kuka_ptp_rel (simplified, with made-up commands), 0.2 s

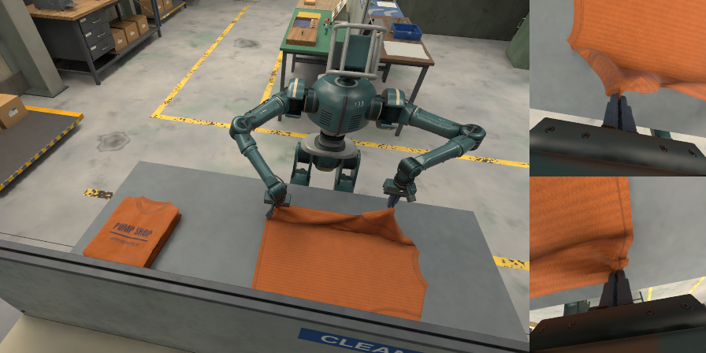R joints 86 39 -113 87 -73 82 -136, 405 -222 892, -43 0 -90, -1 -100 1, 4. L joints 97 60 -104 117 -90 82 -124, 398 249 1000, -1 0 -100, -2 -100 0, 3. Torso joints 461. Base. Camera 1263 -160 1906, -71 -10 -70, -17 98 3

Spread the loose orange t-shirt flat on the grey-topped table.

R: PTP_REL {A1 -0.67, A2 0.48, A3 -0.32, A4 1.23, A5 -0.73, A6 -1.02, A7 0.73}
R: GRIP(0.0)
L: PTP_REL {A1 -1.17, A2 1.15, A3 -0.66, A4 2.28, A5 -1.74, A6 -1.03, A7 1.34}
L: GRIP(0.0)
